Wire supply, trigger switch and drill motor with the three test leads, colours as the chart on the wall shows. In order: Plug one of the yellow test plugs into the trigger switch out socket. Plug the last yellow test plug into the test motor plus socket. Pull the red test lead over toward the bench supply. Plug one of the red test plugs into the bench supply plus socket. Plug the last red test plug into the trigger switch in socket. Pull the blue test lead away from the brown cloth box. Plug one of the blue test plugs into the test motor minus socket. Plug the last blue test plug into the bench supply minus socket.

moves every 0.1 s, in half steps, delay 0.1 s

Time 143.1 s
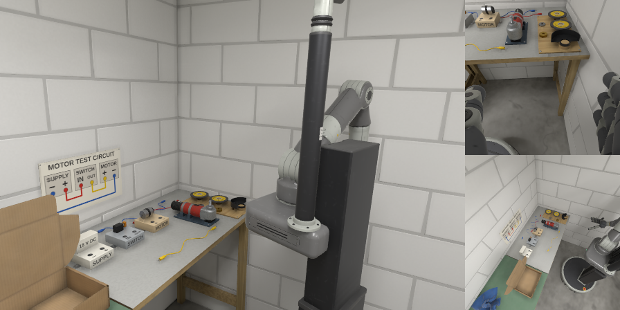C513 R586632595425549544553506584153t500408676i530590678m500590678r470590678e617504541

hold
Ri500503499r500503499
Ri500513494r500513494
Ri500521490r500521490
Ri500528482r500528482
Ri500521485r500521485
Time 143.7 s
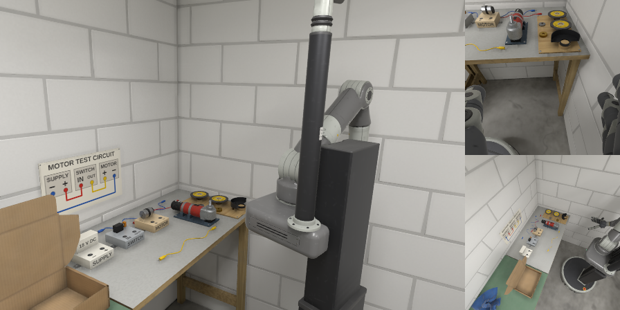C513 R586632595425549544553506584153t500407676i530614666m500590678r470614666e617504541

Ri500512490r500512490
hold
Ri500508494r500508494
Rt500501500i500507494m500499500r500507494
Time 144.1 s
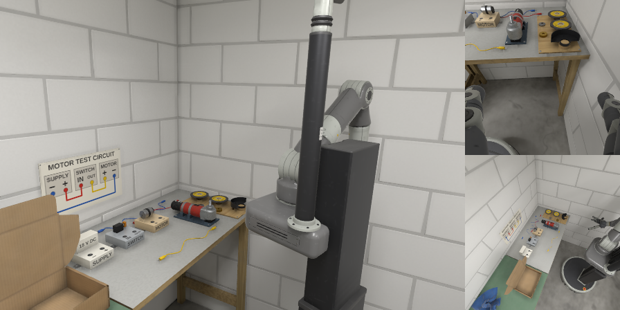C513 R586632595425549544553506584153t500407676i530621661m500590678r470621661e617504541

R486502495490500501500t500509500m500491500
R465506487476498504500t500512500m500488500
R448508480468498504500t500511500m500489500
R442508478464498505500t500509499m500490499
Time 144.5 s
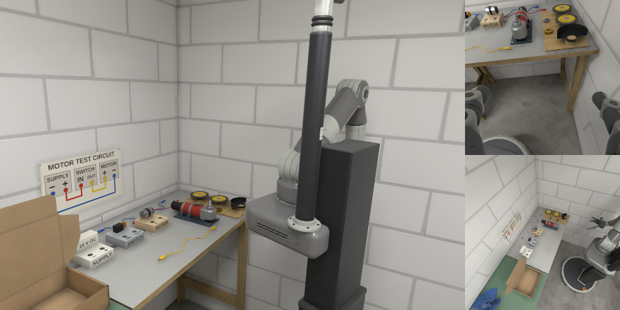C513 R579633593423553536553520583138t500418676i530624657m500579679r470624657e612502545

R440508477460498503500t500508499m500489499
R436510477460498501500t500507500m500489500
R434510475460500497500t500507500m500488500
R434510475459500495500t500507500m500488500
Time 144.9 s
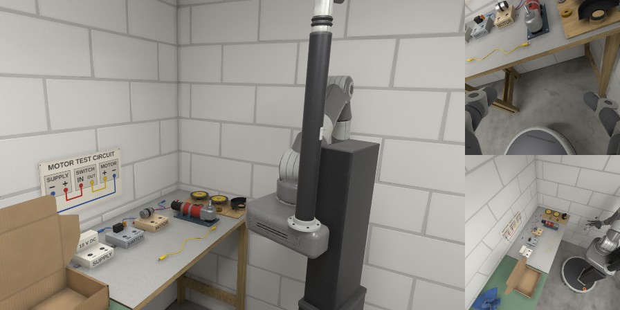C513 R563636586423562516553548570114t500427676i530625657m500564678r470625657e599499552

R432510473459502495500t500507500m500488500
R430510473459502491500t500508500m500488500
R428510474461504487500t500508500m500488500
R426510472461506485500t500509500m500488495
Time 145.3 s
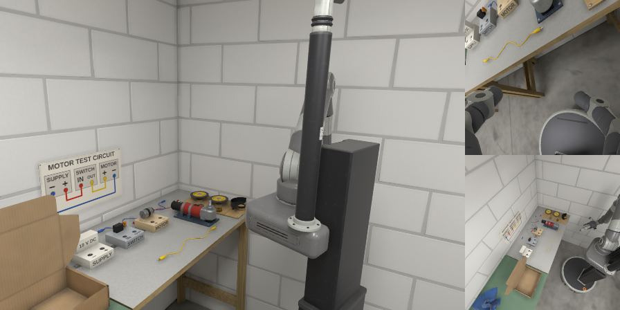C513 R547638580428569497559563551092t500435676i530625657m500550678r470625657e583496557

R425512470463506483500t500509500m500488490
R423512470464506481500t500510499m500487483
R421512470466508479500t500510499m500489486
R419512470468510476500t500510500m500489492
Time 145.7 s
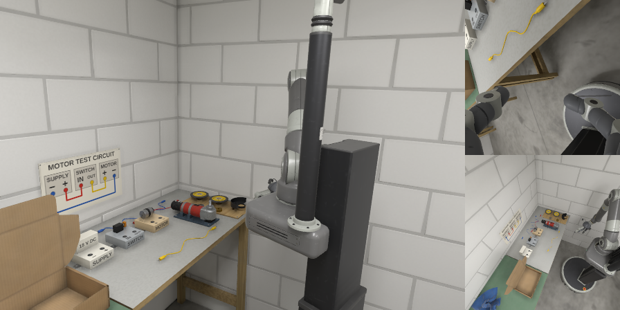C513 R530641572438577481571564529065t500446676i530625657m500533661r470625657e563494559

R417512468472512474500t500511494m500490497
R417512466474514472500t500512489m500489499
R415512466476516472500t500512485m500494499
R413514467478516470500t500513486m500495500
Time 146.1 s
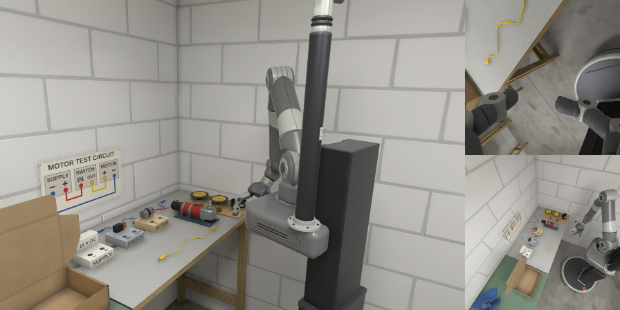C513 R514644566451583472584553511042t500459667i530625657m500524660r470625657e542493555

R413514465482516469500t500510491
R413514463488518469500t500508496
R413514463492520469500t500506499
R411514463494520468500t500505501
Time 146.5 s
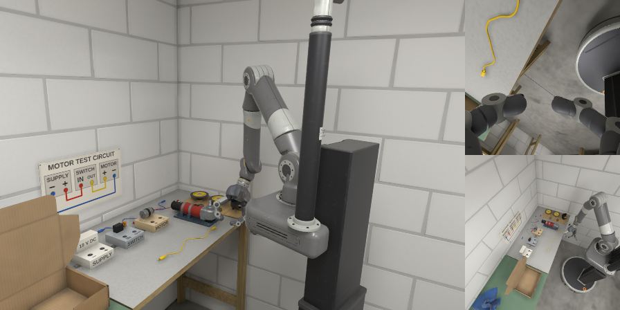C513 R493648556470590468595528491028t500470657i530625657m500521660r470625657e520494545

R411514463496520470500
R411514463498522472500t500505499i500499501m500494498r500499501
R411514461502524474500t500504500i500500499m500501500r500500499
R411514461506524475500t500504499i500499501m500495498r500499501
